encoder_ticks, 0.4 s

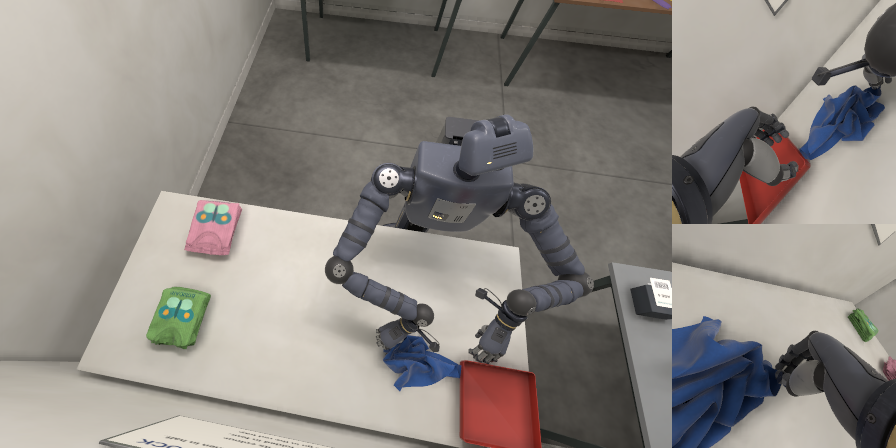R joints 69 23 -94 97 38 -104 125, 532 -121 69, 2 -3 -100, 65 -76 3, 0, tips 16 44 122, 21 56 125, 4 54 124, -12 51 122, -28 53 109. L joints 50 45 -47 126 44 -84 42, 504 140 222, 8 -3 -100, -94 33 -9, 41, tips 14 -19 124, 21 -75 125, 4 -75 125, -13 -75 121, -27 -78 110. Torso joints 710. Base. Camera 645 -305 1298, -41 -6 -91, -16 99 1
2835,2314,977,3156,2479,867,3470,0,16,44,122,21,56,125,4,54,124,-12,51,122,-28,53,109,2614,2560,1511,3481,2545,1090,2529,41,14,-19,124,21,-75,125,4,-75,125,-13,-75,121,-27,-78,110,710,0,0,2048

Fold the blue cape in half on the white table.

2865,2348,970,3219,2479,866,3433,0,17,52,119,20,49,122,4,53,123,-12,51,122,-28,53,109,2615,2560,1512,3481,2546,1089,2529,41,15,-19,124,21,-76,125,4,-75,125,-13,-76,121,-27,-78,110,710,0,0,2048
